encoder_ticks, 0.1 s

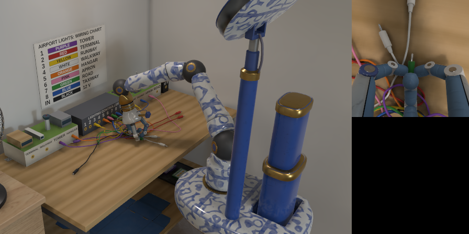R joints 35 52 56 86 -42 85 -40, 509 -33 2, -30 -10 -95, 33 92 -20, 16, tips 0 -13 133, 12 9 132, 18 -10 95. Torso joints 393. Base. Camera -513 1217 960, 49 -74 -46, -82 -57 4
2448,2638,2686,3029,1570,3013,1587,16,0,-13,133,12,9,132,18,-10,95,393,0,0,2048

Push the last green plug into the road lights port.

2452,2633,2687,3037,1575,3009,1594,1,0,-8,130,9,5,130,17,-11,95,393,0,0,2048
